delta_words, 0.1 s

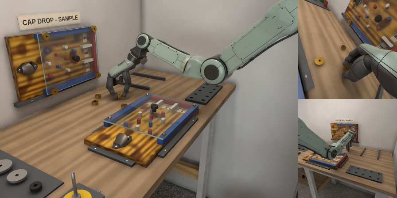R -135 425 1076, 0 100 0, -100 0 -5, 20, tips 19 36 149, 31 74 150, 8 75 150, -13 49 74. Base. Camera 455, 0 39 92, 100 0 0

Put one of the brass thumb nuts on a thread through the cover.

R right 13 up 34 near 5 ccw 3 close 15t501514496i499493498m500493497r500501497
